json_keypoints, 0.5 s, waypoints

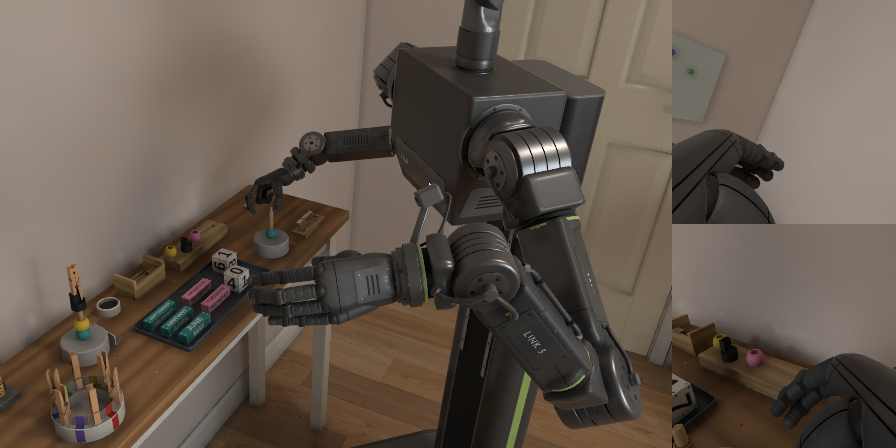R 290 -461 78, 33 57 -75, 86 -51 0, 34, tips 12 16 104, 20 63 105, 6 62 105, -9 34 55, -18 33 50. L 450 348 451, 54 -76 -37, -84 -51 -17, 81, tips 13 10 103, 18 -89 104, 3 -89 105, -11 -90 102, -24 -88 86. Base. Camera 614 921 853, -30 -81 -49, -95 32 5
{"right": {"points": [249.9, -529.1, 167.8, 266.7, -447.3, 77.5, 313.0, -474.4, 77.5], "thumb": [12.5, 16.3, 104.2], "index": [20.3, 62.7, 105.4], "middle": [5.7, 62.4, 105.2], "ring": [-8.6, 34.3, 55.4], "little": [-17.7, 33.1, 50.2]}, "left": {"points": [385.6, 438.8, 495.3, 407.7, 322.2, 442.1, 492.4, 373.6, 459.6], "thumb": [12.6, 10.3, 103.3], "index": [17.8, -89.0, 104.3], "middle": [3.3, -89.5, 105.3], "ring": [-10.6, -90.1, 102.1], "little": [-23.6, -87.9, 85.7]}, "base": [0.0, 0.0, 0.000]}

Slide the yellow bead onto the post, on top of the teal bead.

{"right": {"points": [436.4, -500.3, 192.3, 448.0, -427.2, 94.1, 494.5, -454.5, 94.0], "thumb": [12.4, 16.5, 104.2], "index": [20.3, 62.8, 105.4], "middle": [5.7, 62.6, 105.1], "little": [-17.4, 33.1, 50.3]}, "left": {"points": [386.8, 438.4, 494.9, 409.0, 321.7, 441.7, 493.6, 373.2, 459.2]}}
